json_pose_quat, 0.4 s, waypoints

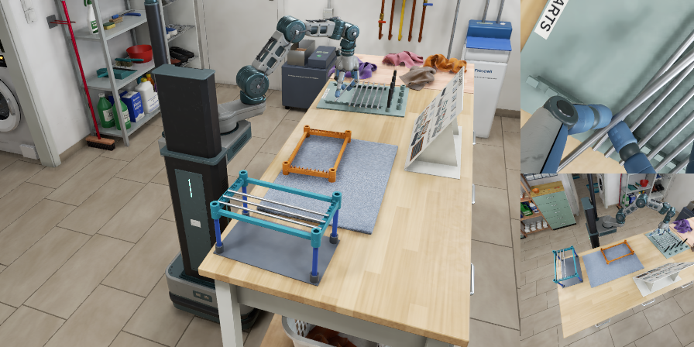R 543 -414 961, 1 -1 -100, -8 -100 1, 2, tips 0 -7 156, 118 0 143, 0 14 156, -117 0 144. Base. Camera -1457 -882 1812, 76 35 -55, 40 -92 -4
{"arm": {"position": [0.543, -0.414, 0.961], "rotation": [0.003, 0.999, -0.038, 0.006], "gripper": 0.002, "thumb": [0.000, -0.007, 0.156], "index": [0.118, 0.000, 0.143], "middle": [0.000, 0.014, 0.156], "ring": [-0.117, 0.000, 0.144]}, "base": [0.000, 0.000, 0.000]}

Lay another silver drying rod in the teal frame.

{"arm": {"position": [0.393, -0.427, 0.987], "rotation": [0.000, 0.985, -0.175, 0.002], "gripper": 0.000, "thumb": [0.000, 0.004, 0.148], "index": [0.112, 0.000, 0.147], "middle": [0.000, -0.007, 0.143], "ring": [-0.112, 0.000, 0.148]}}
